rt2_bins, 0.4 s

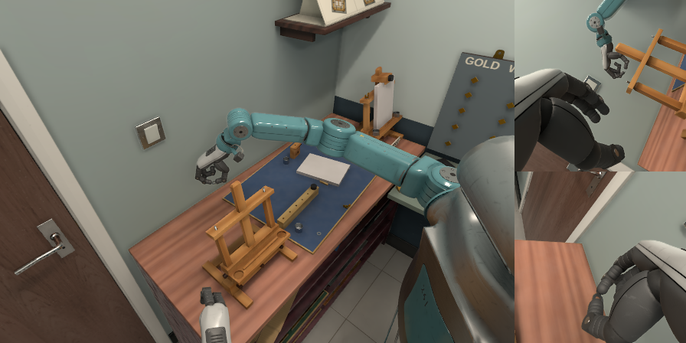R 669 -374 1074, -4 3 -100, 100 2 -4, 3, tips 18 33 106, 19 59 108, 6 45 64. L 601 36 1082, 42 -54 -73, -8 78 -62, 42, tips 15 -18 124, 24 -76 126, 6 -76 126. Base. Camera 445 311 1696, 10 -76 -64, -100 -8 -6

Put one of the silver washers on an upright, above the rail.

0 128 128 128 128 128 128 255 128 128 128 128 128 128 128 128 128 128 128 128 128 128 128 143 128 128 128 128 128 128 128 128 128 142 147 146
